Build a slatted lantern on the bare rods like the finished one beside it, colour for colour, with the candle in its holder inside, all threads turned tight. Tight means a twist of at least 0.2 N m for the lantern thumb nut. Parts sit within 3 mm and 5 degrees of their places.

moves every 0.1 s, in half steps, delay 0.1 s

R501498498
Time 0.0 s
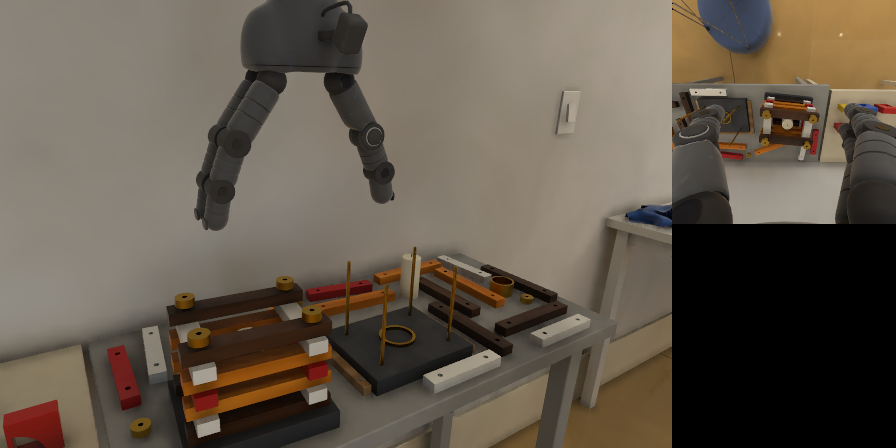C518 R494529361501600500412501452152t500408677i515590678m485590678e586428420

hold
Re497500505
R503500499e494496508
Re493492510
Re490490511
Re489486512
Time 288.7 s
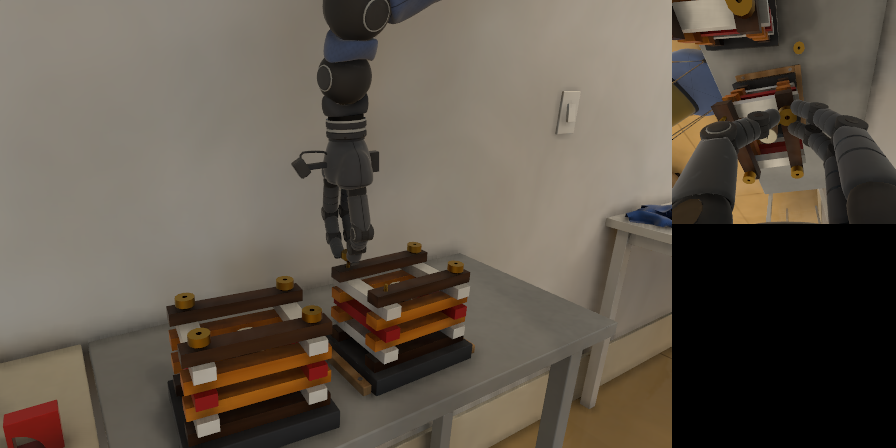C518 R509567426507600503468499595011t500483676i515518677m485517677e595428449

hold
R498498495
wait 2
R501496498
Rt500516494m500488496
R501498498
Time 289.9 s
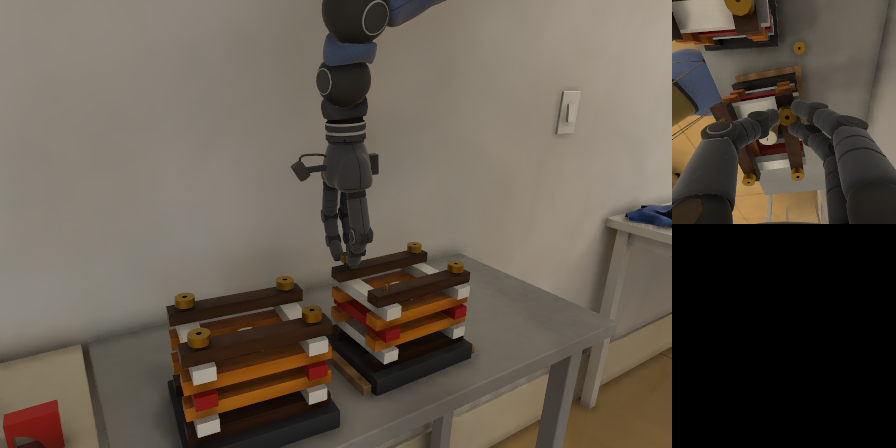C518 R509569426507600503468499595011t500483676i515518677m485517677e594429450

Ri500488496m500491497
Ri500489496
hold
R501500498
R501504498t500514494i500488496m500490496
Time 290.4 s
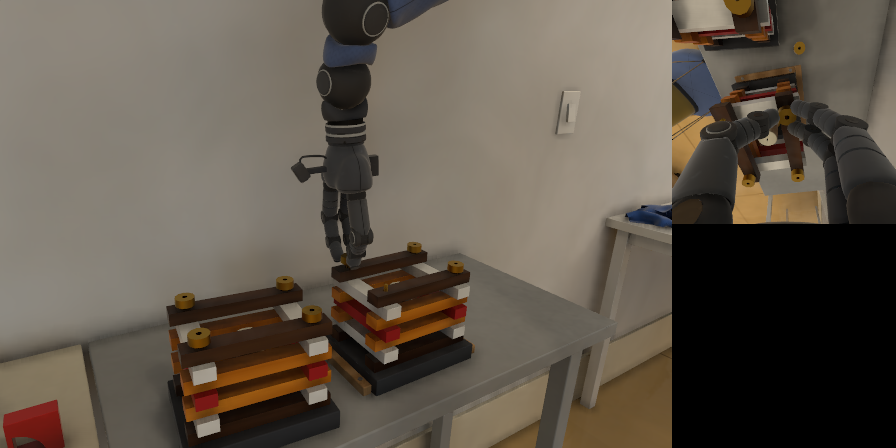C518 R509569426507600503468499595012t500483676i515518677m485516677e594429450

R501504498
hold
hold
R503502499496500507500t500513495i500489496m500492497
R503502499493508514500t500512496i500490497m500493498
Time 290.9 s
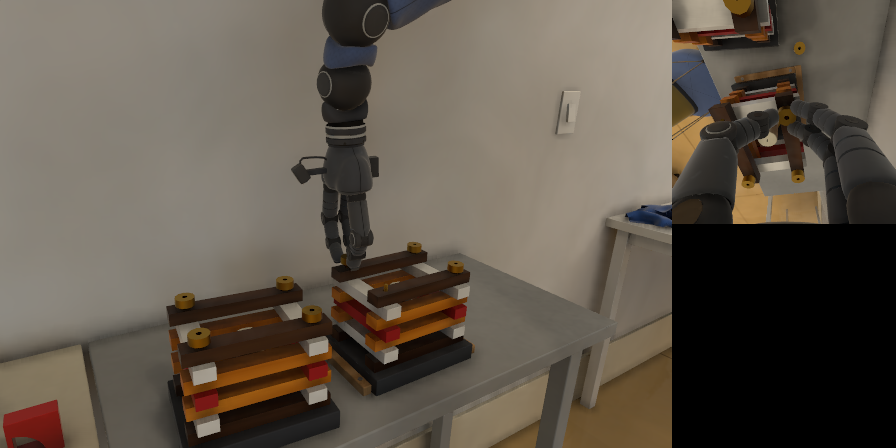C518 R509570426506600503468499595011t500483676i515518677m485516677e594430450

R502502501496542512500t500511496i500491497m500494498
R500502500497578505500t500510496i500492497e518524518
R497502496499596502500t500510496i500493498m500496499
R498502499500600500500
R498502499500600500500t500509497
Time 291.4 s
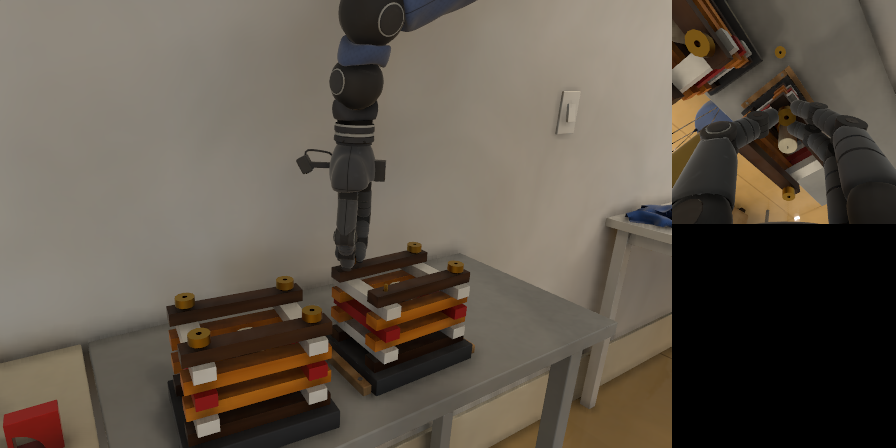C518 R508570426500600500525500597012t500482676i515518677m485516677e602434455

R500502500500600500500e502530514
R500502500500600500500i500494498m500496499
R500502500500600500500e503526513
R500502500500600500500i500495498m500497499
R502502501500600500500t500509497
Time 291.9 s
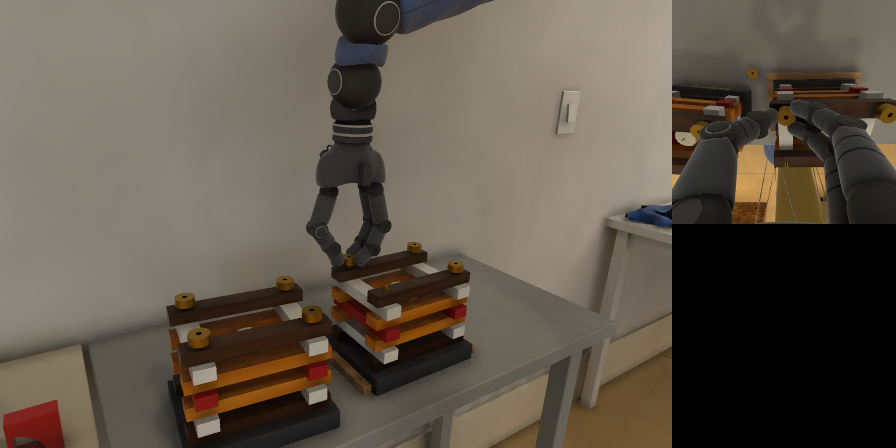C518 R508570427500600500596500530012t500481677i515517677m485516677e603442459

R502502501500600500500m500498500e505526512
R502502501500600500500
R502502501500600500500e503524511
R504502502498598499500
R504502500498598499500
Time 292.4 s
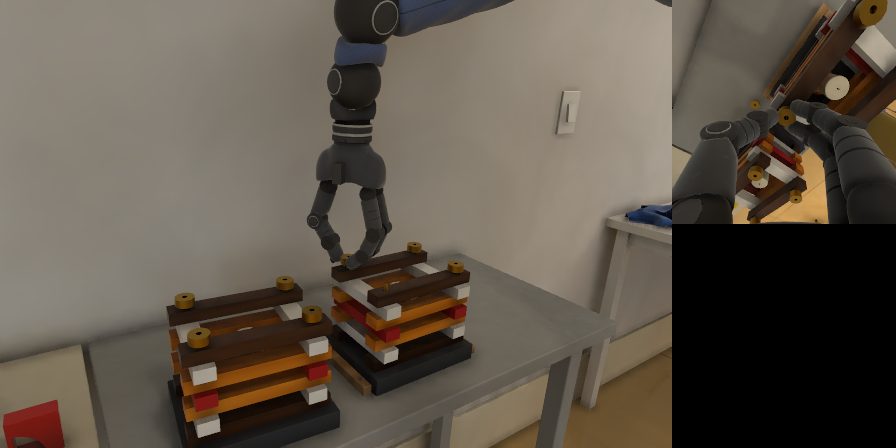C518 R507570427500600500586500449013t500482676i515517677m485517678e604447461

R505502498500596500500e504522509
R505500498500596500500t500508497m500497499
R505500498500596500500t500507497i500495499
R505500498499594497500e501522507
R506500497499594497500
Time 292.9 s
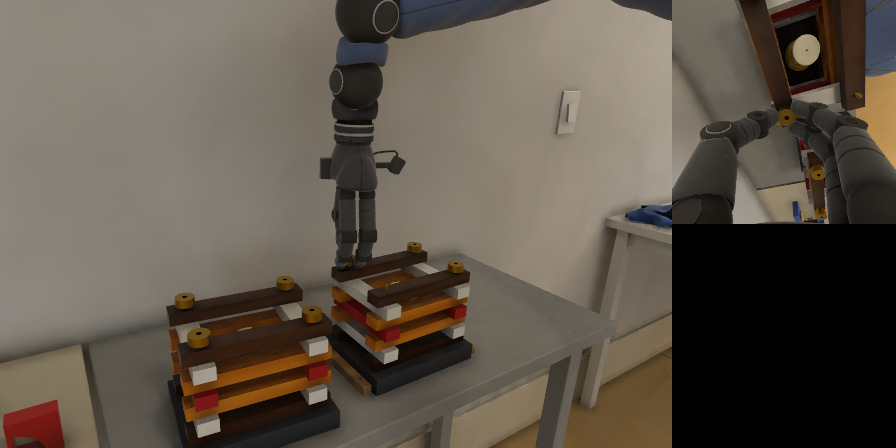C518 R508570428499600500514500401013t500482676i515518678m485517678e606452463

R505500494500596500500e503518506
R505500494500596500500e503518506
R505500494498596499500e502518505
R504500493498596499500t500508497i500494498m500496499
R504498493500596500500
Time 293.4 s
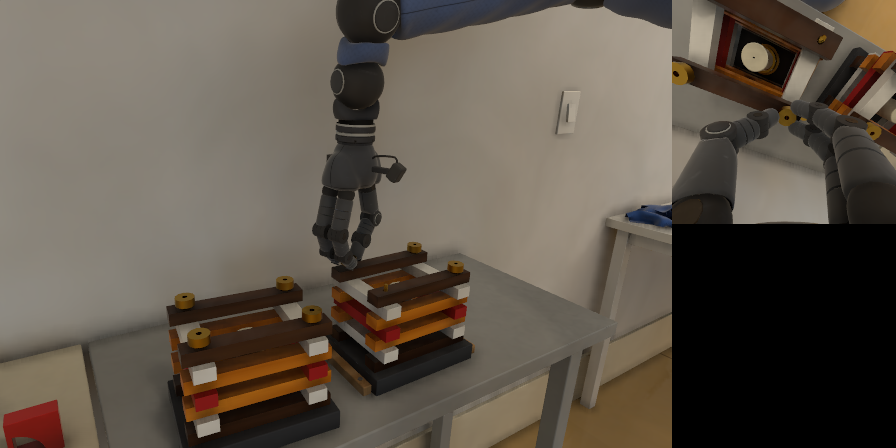C518 R509570428500600500431500427013t500482676i515518678m485517678e606456465

R504498493500594500500e502518505
R502498492498594499500e499508502
R500498491498594499500e496486495
R499498493500592500500e496488495
R499498493500592500500t500503499i500497499m500498499
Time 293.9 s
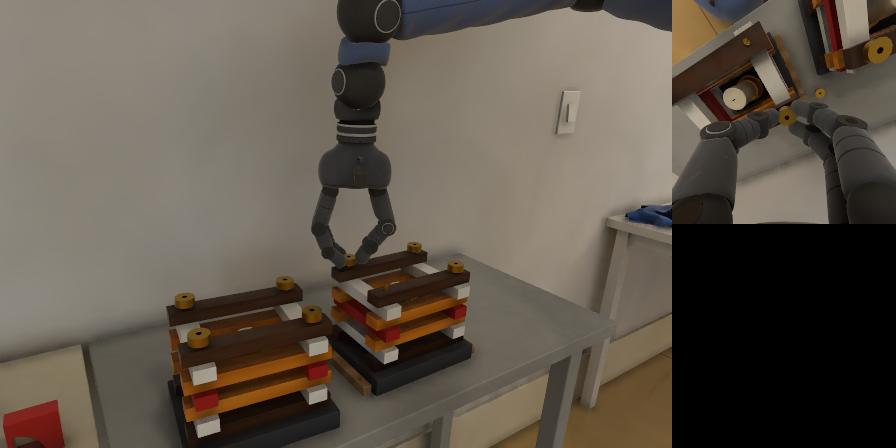C518 R509569427500600500400500506013t500483676i515518678m485517678e606457465

R499498493500594500500t500499500i500501500m500501500e500518504
R498498495500582500500t500498500i500502500m500502500
R498498495500544500500t500497500i500503500m500503500
Rt500496500i500504500m500504500
Rt500492500i500508500m500508500
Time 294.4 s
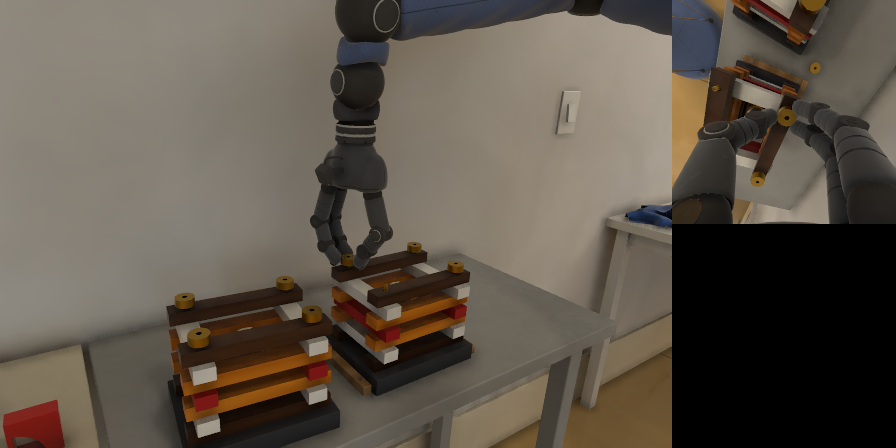C518 R509570426500600500423500564019t500479676i515521678m485520678e606459465

R501496498500500500500i500506500
hold
Rm500502500
R500496496500494500500t500499500e501490498
R500492496500478500500e501476494
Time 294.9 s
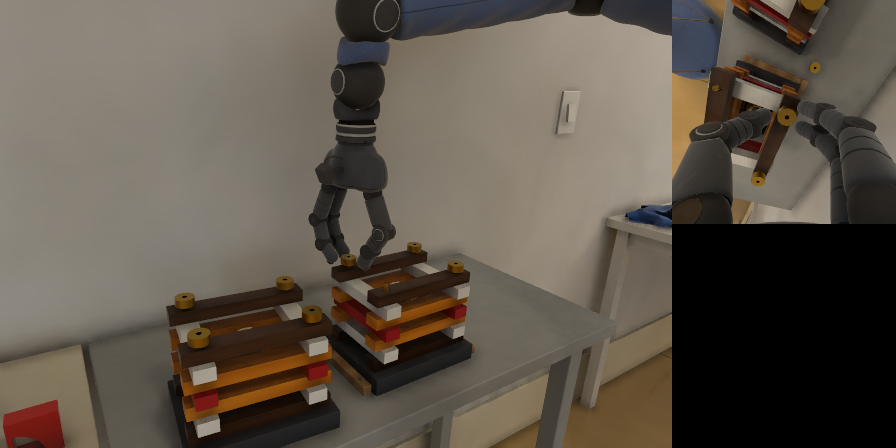C518 R509569426500600500422500563032t500472676i515527678m485527678e606457465

R501490498500458500500e503480495
R501494498500432500500e504488497
R502498501500412500500
R502498501502406501500
R500496500502406501500e500486496
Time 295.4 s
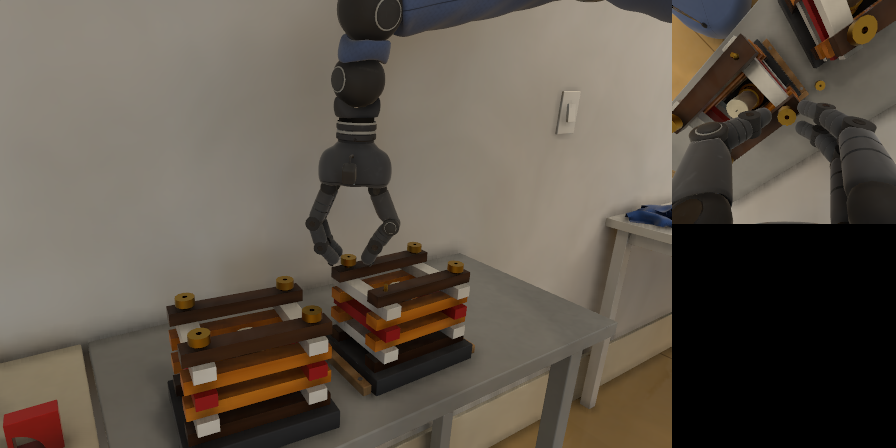C518 R509569427500600500401500511033t500472676i515527678m485527678e606453464

R498496499501406498500
R498496499501406498500e497484494
R498498499502406501500
R498496499502404501500e500486496
R499496497500406500500
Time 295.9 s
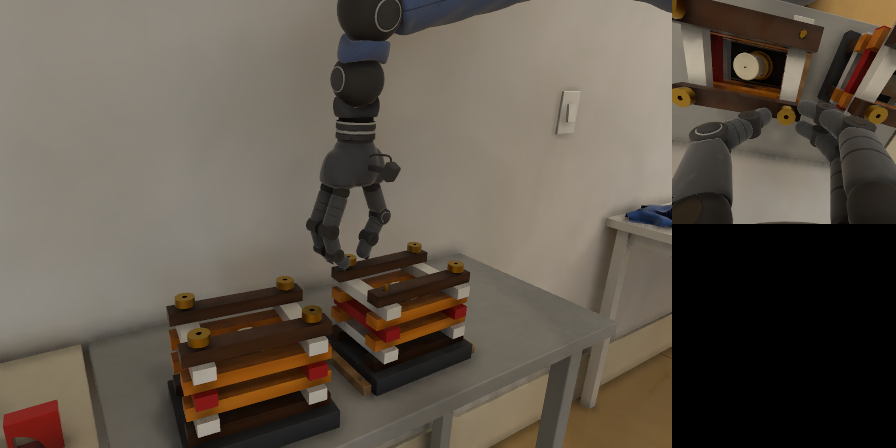C518 R509569427500600500429500430033t500472676i515527678m485527678e605449462

R499498497500406500500e497484494
R498498499500406500500
R496496498502404501500
R497498496502406501500e494484490
R497496496502406501500
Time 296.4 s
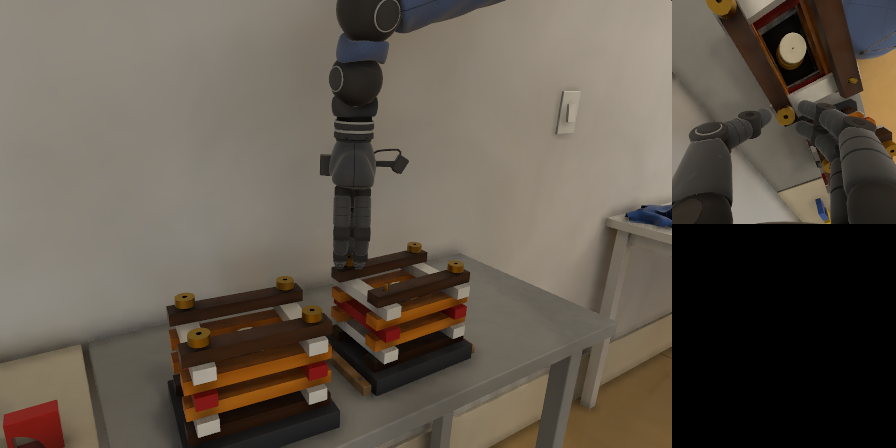C518 R508569427500600500519500402033t500472676i515527678m485527678e604443459

R497496496502406501500
R498496495500404500500e491484491
R500498496501402498500
R500496496502402501500e493478487
R498498495502402501500
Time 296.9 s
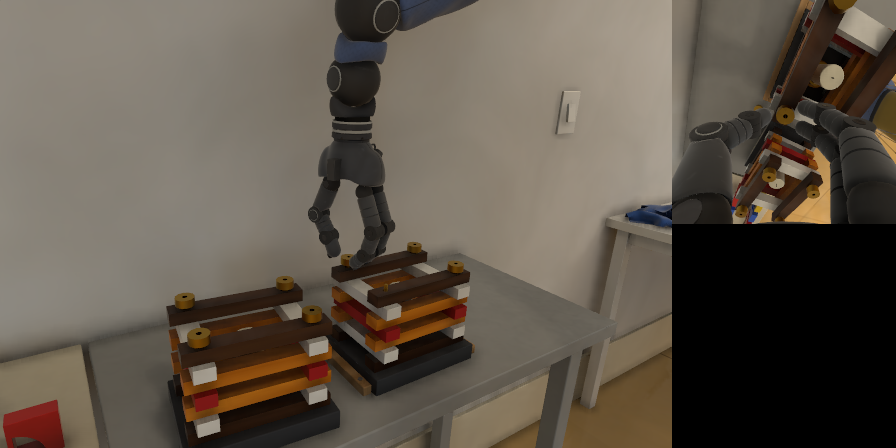C518 R508569427500600500585499447033t500472676i515527678m485527678e602438457

R500496496502402501500
R500498496500402500500e495480488
R500496496500400500500
R501496494502400501500
R501496494502402501500e493480487
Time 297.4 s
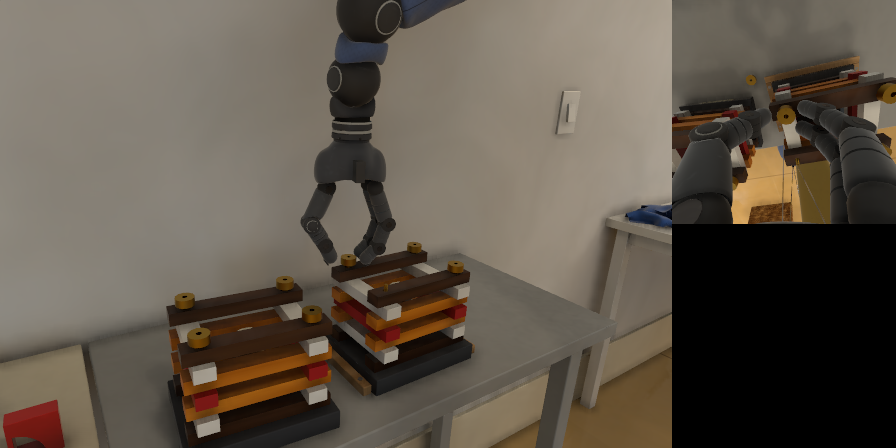C518 R508569426500600500589500545033t500472676i515527678m485527678e601430453

R503498495500402500500
R503498495500402500500
R502498496502402501500t500505500i500494500m500494500e492480485
R502496496502400501500t500502500i500499500m500499500
R505496496501404498500t500509497i500492498m500493498
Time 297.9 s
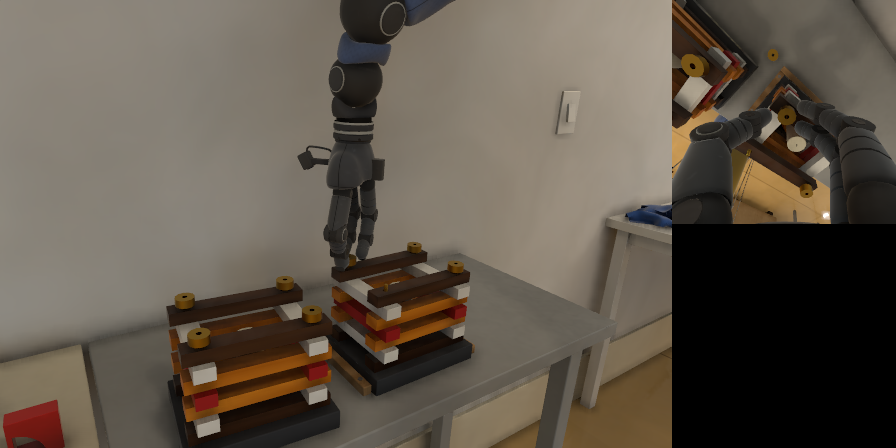C518 R508569426500600500526500597029t500474676i515525678m485525678e599425449

R504498497501426498500t500504500i500495500m500495500e498500499
R501502498500452500500m500496500
R501502498500478500500t500501502i500497501m500498501
R499498497500502500500t500503501i500501500m500496501
R499496497500542500500t500507497i500494497m500494498
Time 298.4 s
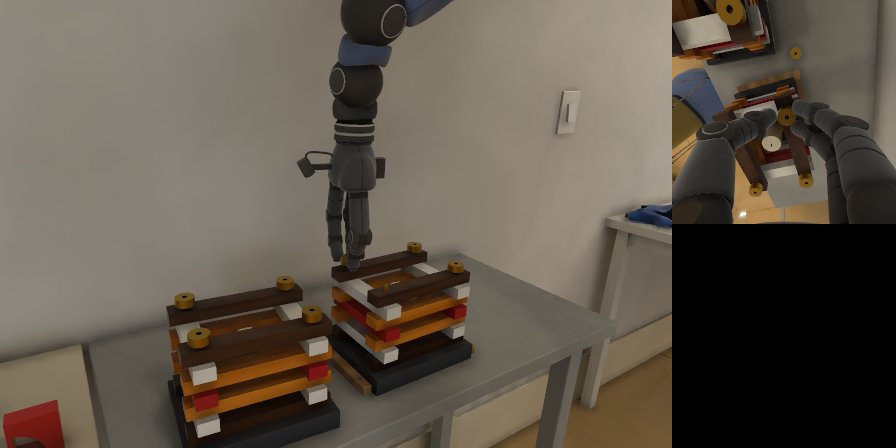C518 R509569426500600500478500597018t500479677i515520678m485520678e598423447

R499498497500578500500t500516493i500486495m500487495
R499498497500596500500t500513494i500488496m500489495e506528519
R497498496500598500500
R497496496500598500500t500513494i500489496m500490496
R499496497500598500500t500515494i500487496m500488496e505526516
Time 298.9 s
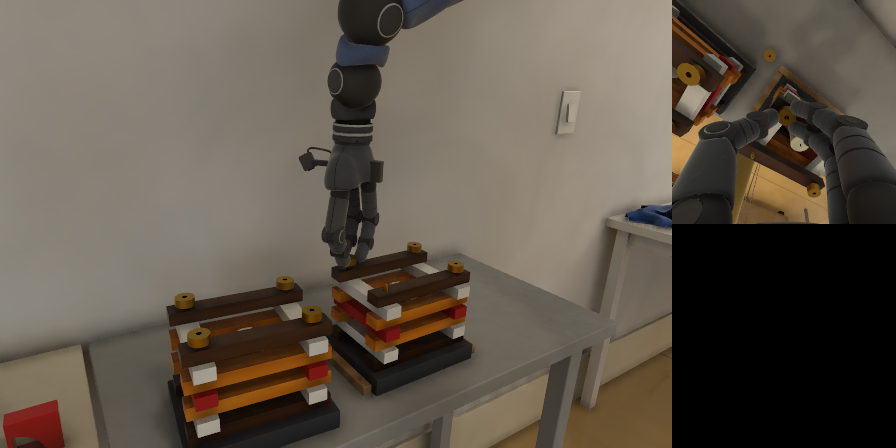C518 R508569426500600500551500586012t500482675i515517677m485517677e600428451

R499498497500598500500
R501496498500598500500
R501496498500598500500e505526516
R501498498500598500500t500514494i500489496m500490496
R501498498500598500500t500513495m500491497e504526513
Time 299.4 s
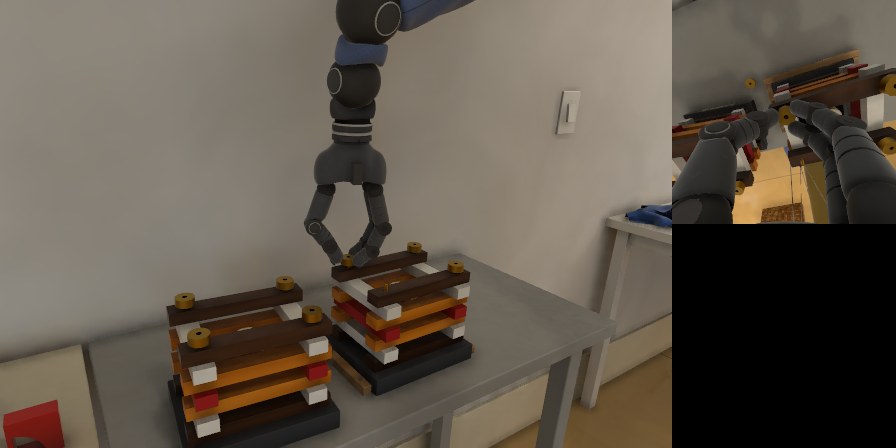C518 R508569427500600500600500502012t500482675i515517677m485517677e602436456

R501498498498598499500t500512495i500490496
R503498499498598499500i500491497m500492497e505524512
R503498499500598500500t500511496
R504498497500598500500i500492497m500493497
R504498497500598500500e506528514
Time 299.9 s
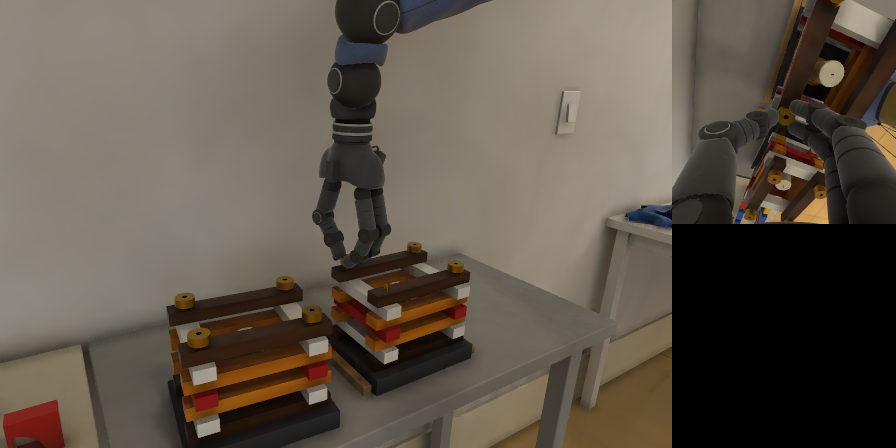C518 R508569427500600500569500427012t500482676i515516677m485517677e603441458

R504498497498600499500
R504498497498598499500e504520509
R504498497500598500500t500510496
R505498496500598500500
R505498496498596499500t500511496e506522510
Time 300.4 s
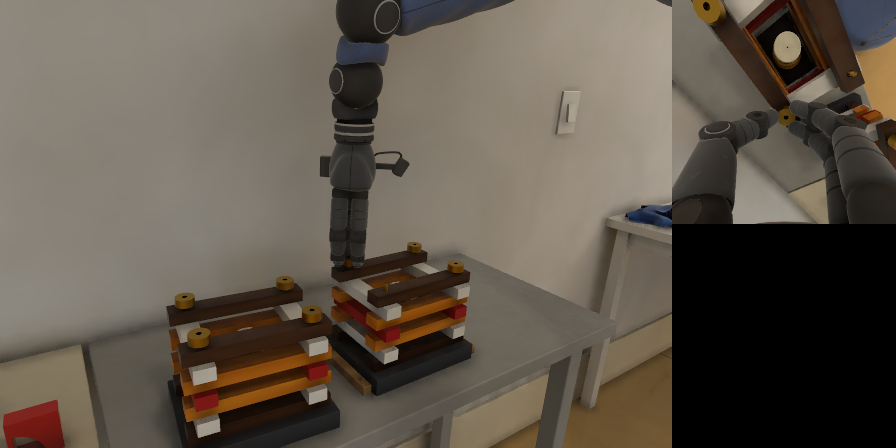C518 R508569428500600501483500402012t500482676i515516677m485517677e604446461

R503498495498594499500
R503498495500594500500
R503498495500594500500e504522509
R503498495500594500500
R501498494500594500500e503520508
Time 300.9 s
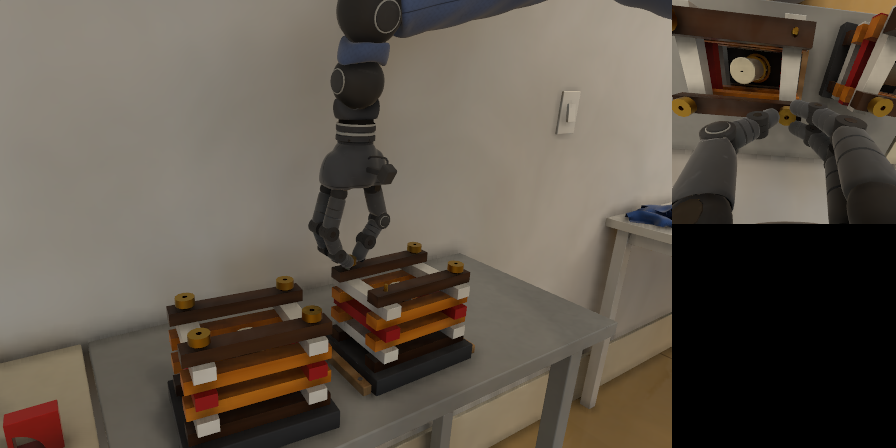C518 R509569427500600500412500452012t500482676i515517677m485518678e606451463

R501498494499594502500
R501498494499594502500e503518506
R501498494498592499500t500507497i500493498m500494498
R499498493498594499500t500502499i500498499m500498499
R498498495500592500500t500499500i500501500m500501500e502518505
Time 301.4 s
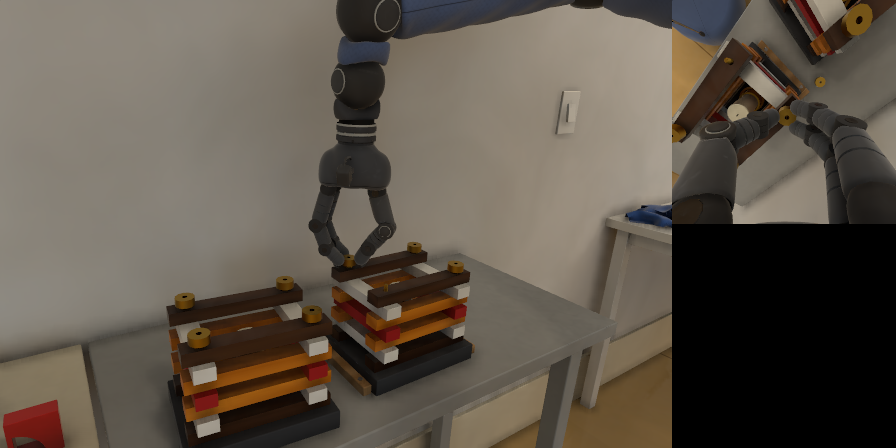C518 R509569426500600500411500545013t500482676i515517678m485518678e606457465

R500498496500566500500t500498500i500502500m500502500
R500498496500528500500t500497500i500503500m500503500
Rt500496500i500504500m500504500
Rt500492500i500508500m500507500
Ri500509500m500507500
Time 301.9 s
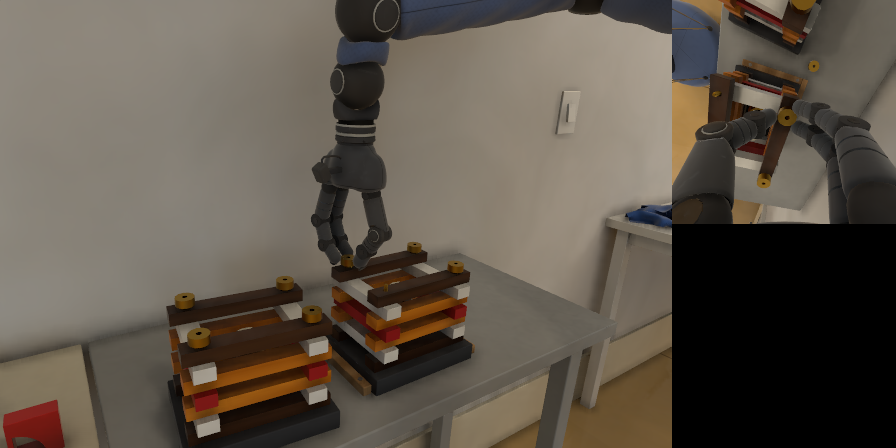C518 R509569426500600500428500569021t500478676i515521678m485522678e606458465

Ri500505500m500504500
Rt500498500
R499494497500488500500t500499500e499476493
R501492498502472501500t500499500e499460488
R501490498502446501500t500499500e501466489
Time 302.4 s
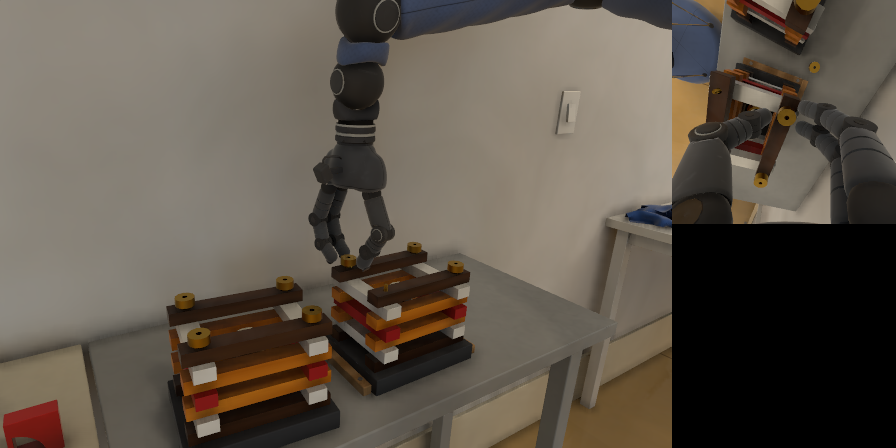C518 R509569426500600500424500565033t500472676i515528678m485527678e605456464

R503494499500420500500t500500501e501482494
R502498501500408500500
R500498500500406500500e500488496
R500498500502404501500
R498494499502404501500e497486494
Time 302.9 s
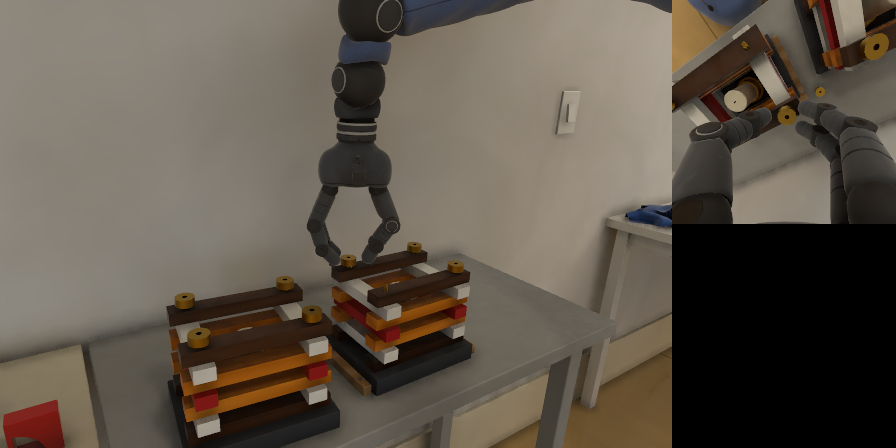C518 R509569427500600500400500493033t500472677i515527678m485527678e606449462

R501496498503404499500
R499498497501404498500e495484493
R498498499500404500500
R497496501500406500500
R498496499502408501500
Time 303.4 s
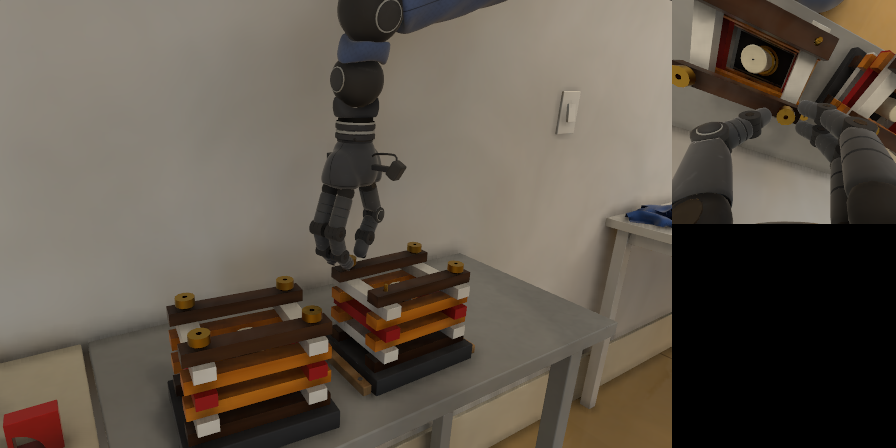C518 R509569427500600500444500417033t500472677i515527678m485527678e605444460

R497498496502410501500
R497498496502410501500
R497496496502406501500
R497496496501404498500e493482492
R497496496501404498500
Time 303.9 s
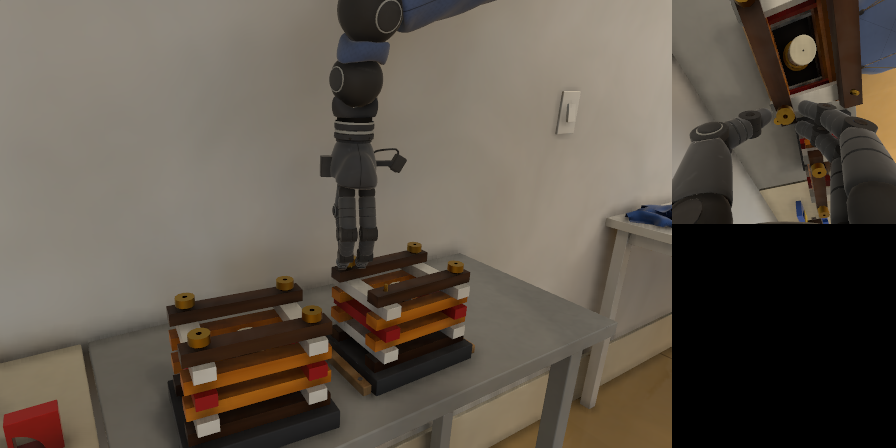C518 R508569427500600500528500404033t500472677i515527678m485527678e604441459

R497498496502404501500e494482490
R500498496502404501500
R500496496500404500500e494482490
R498496495500404500500
R498496495502404501500e493480487
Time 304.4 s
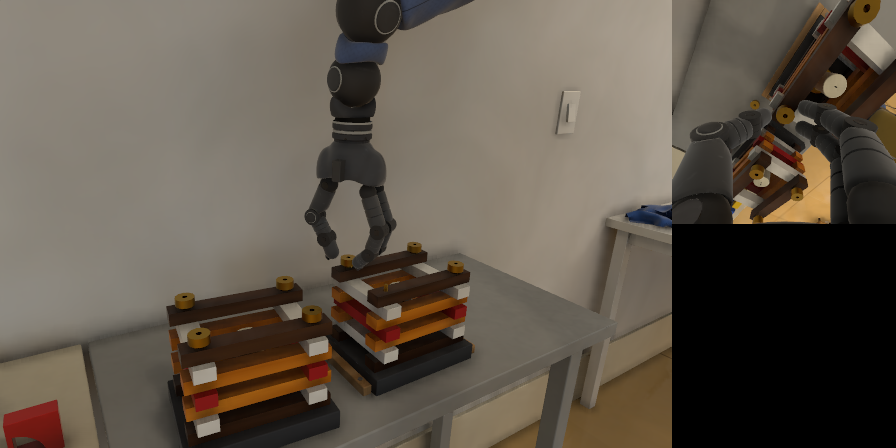C518 R508569427500600500593500463033t500472677i515527678m485527678e602435455

R501498494502404501500
R501498494500404500500e493482487
R500496496500406500500
R502496496502404501500
R503498495502404501500e492480485
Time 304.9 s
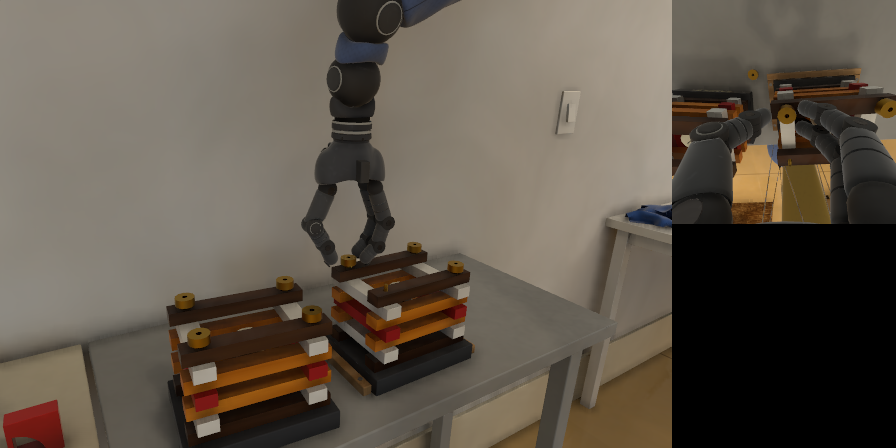C518 R508569426500600500587500550033t500472677i515527678m485527678e600429451

R503498495500404500500
R503496495500404500500t500504500i500498500m500497500
R504498497503404499500t500505500i500489500m500489500e490478484
R502496496502406501500t500505500
R502496496500420500500t500505500i500496500m500495500e498498499
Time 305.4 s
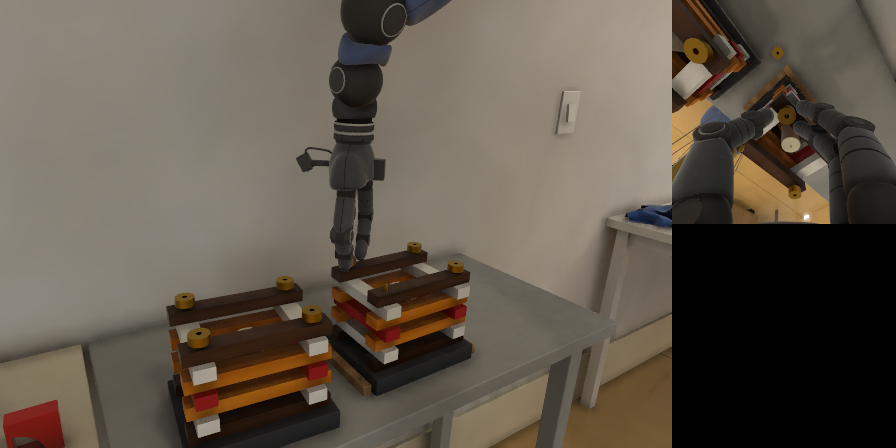C518 R508569426500600500513500599024t500476677i515523678m485522678e598422447

R503502499500442500500t500505500i500496500m500501500e507530522
R501502498500468500500t500503499i500498499m500498499e509544530
Rt500508497i500492498m500492498e509540527
R498498495500526500500t500514493i500488495m500486495e511556535
R498498495500566500500t500509496i500492497m500492497e512564538
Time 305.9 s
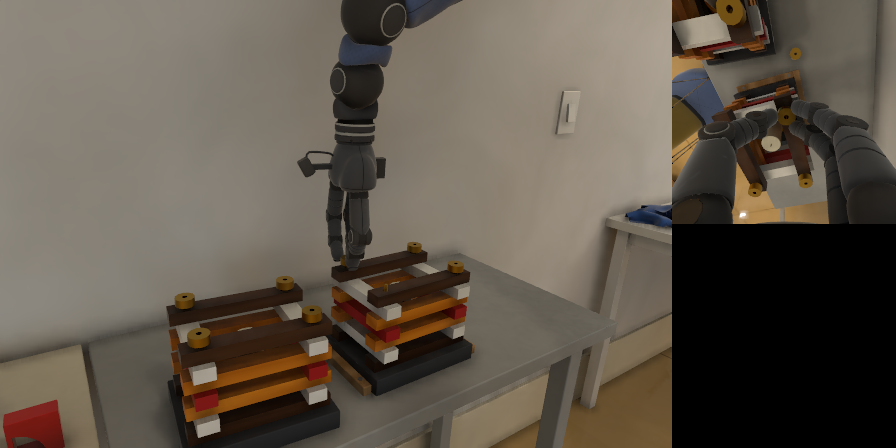C518 R509569426500600500479500598014t500481676i515518678m485517678e600427450

R499498497500590500500t500508496i500492497m500491497
R499498497500598500500t500510496i500490497m500489496
R497496496500600500500t500514494i500488496m500487495e502528514
R499498497498598499500
R499498497498598499500t500515494i500487495m500487495e502522510
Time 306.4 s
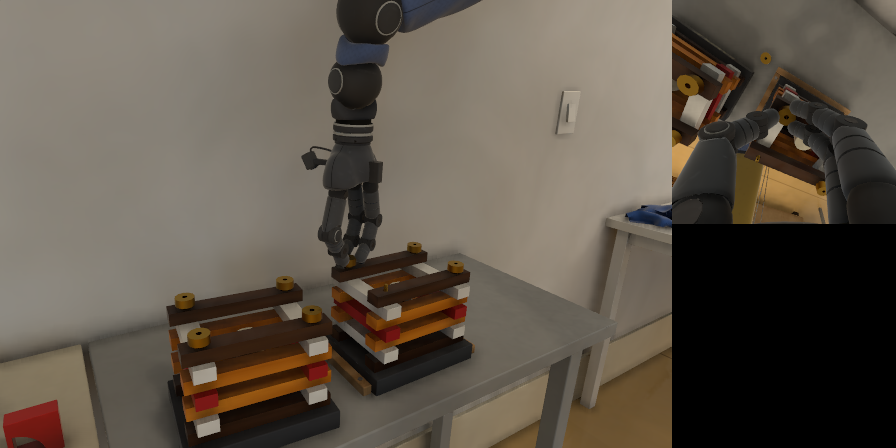C518 R508569426500600500567500574011t500482675i515516677m485516677e602439458

R499498497500598500500i500488496
R501498498500598500500t500513495m500488496
R501498498500596500500
R501498498500592500500e501518507
R501498498500592500500t500512495i500491496m500490496e497504501
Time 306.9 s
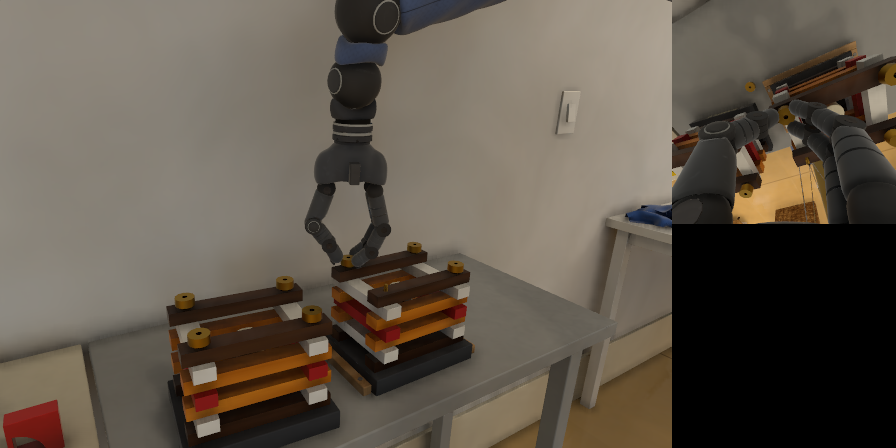C518 R508569427500600500600500501011t500482675i515516677m485516677e603444460

R501498498498594499500t500511496i500491497m500491497e499506502
R501498498498598499500t500510496i500492497m500492497
R503498499500598500500
R503498499500598500500t500510496i500493497e504522509
R504498497500598500500
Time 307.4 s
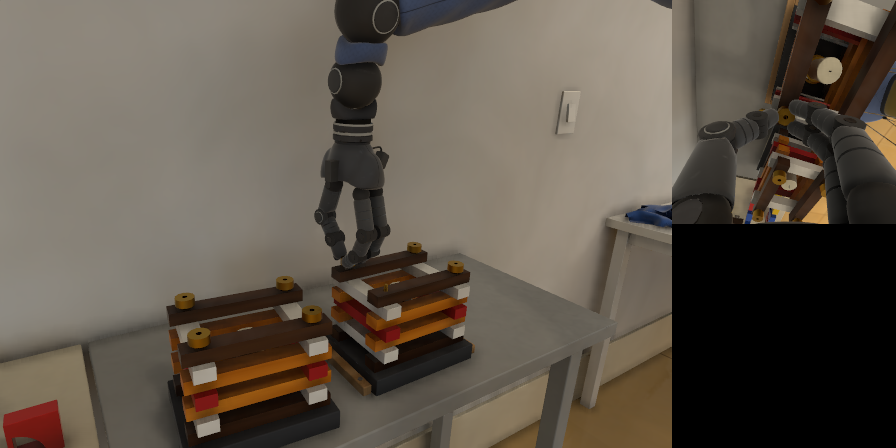C518 R508569427500600500556500417012t500482676i515516677m485516677e604448461

R504498497498598499500m500492497e504522509
R504498497498598499500
R504498497500596500500
R504498497500594500500e503522508
R505498496500594500500
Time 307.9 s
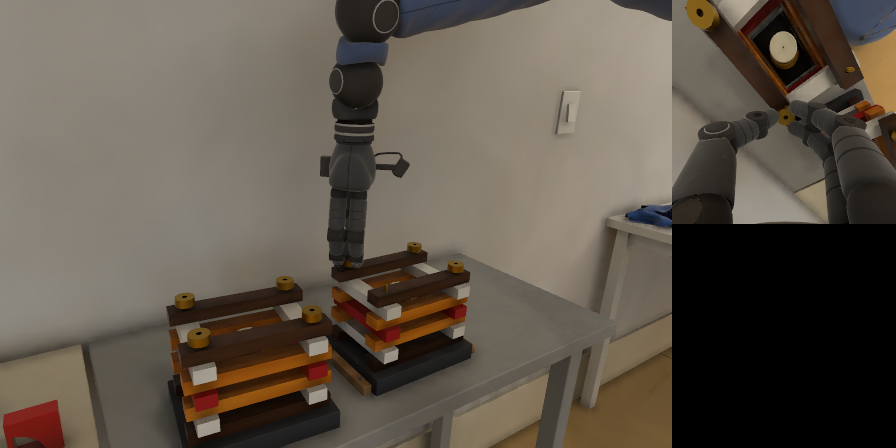C518 R508569427500600500477500403012t500482675i515516677m485516677e605452463

R505498496498594499500e503518506
R503498495498594499500
R503498495500594500500t500511496i500492497m500490496e503518506
R503498495500592500500
R503498495500594500500e503518506
